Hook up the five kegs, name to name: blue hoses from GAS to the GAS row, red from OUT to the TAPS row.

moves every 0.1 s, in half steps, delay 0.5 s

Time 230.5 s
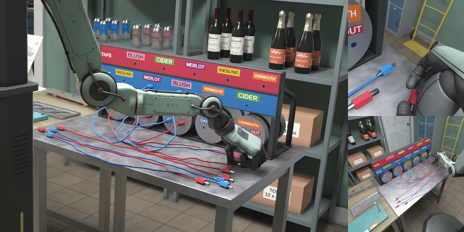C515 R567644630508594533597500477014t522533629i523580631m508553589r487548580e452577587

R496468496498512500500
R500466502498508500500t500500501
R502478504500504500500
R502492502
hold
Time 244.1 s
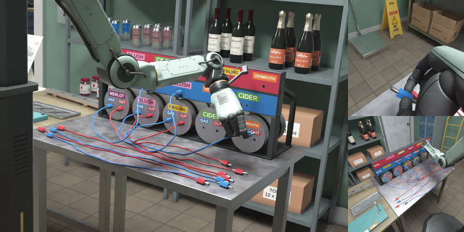C515 R563616627548588504496507400002t521540628i524569631m508554576r487551567e464567607

R405458513496474502500
R406460523498474500500
R407464537498474498500
R416474553498476496500
R428484571500478494500
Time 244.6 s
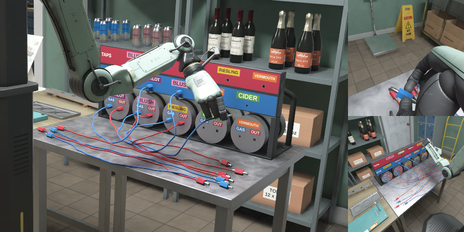C515 R543604627545588512516505401002t521540628i524569631m508554576r487551567e447577598

R441496586502482494500
R450504594505484492500
R452508599504484494500
R448508596504482496500
R447508592504480498500t504511496r499501500
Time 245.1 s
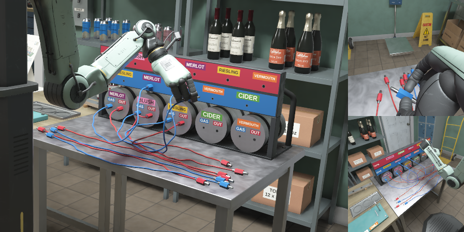C515 R518594637544587521539503408002t521540628i524569631m508554576r487551567e431581590

R443508590502478502500
R439508587502474504500
R435510583500472506500
R431508581497472508500
R428508579495472510500
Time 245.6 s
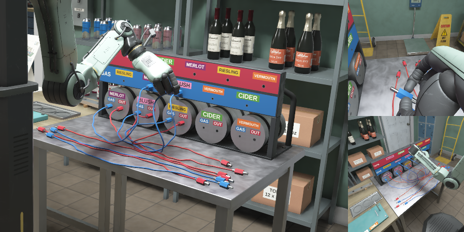C515 R503595663545584530553502415002t521540628i524569631m508554576r487551567e428580595

R426506574495472512500
R426502572497476512500
R424498572499478510500
R422496570499480510500
R420494568499484510500
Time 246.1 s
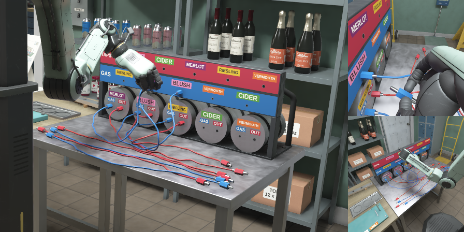C515 R485597687533586538572504430002t522540628i524569631m508554576r486552567e426579603

R420492568501486510500
R432504567499490510500
R455526567497496508500
R479538557498500506500
R499536538498502504500
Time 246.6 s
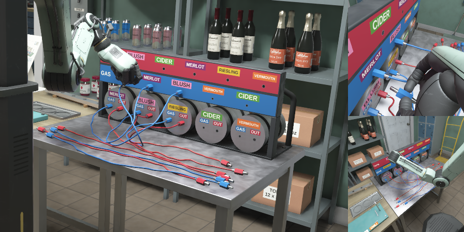C515 R463597707517590541584509446002t522540628i524569631m508554576r486552567e422575614

R509524519
R506510504
hold
hold
hold
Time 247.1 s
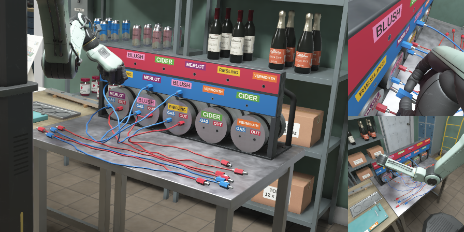C515 R450603724509591540586513450002t522540628i524569631m508554576r486552567e418568628

hold
hold
Rt505511496
hold
hold
